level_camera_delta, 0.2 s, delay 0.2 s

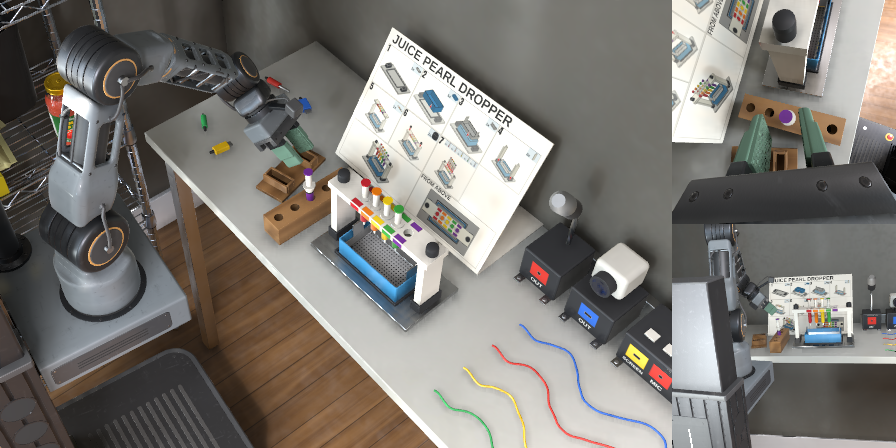R -71 1301 1215, 61 73 -32, -46 -1 -89, 32. Base. Camera 1471, 0 78 62, 100 0 0

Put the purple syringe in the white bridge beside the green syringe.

R501504500500500500500 B500500500
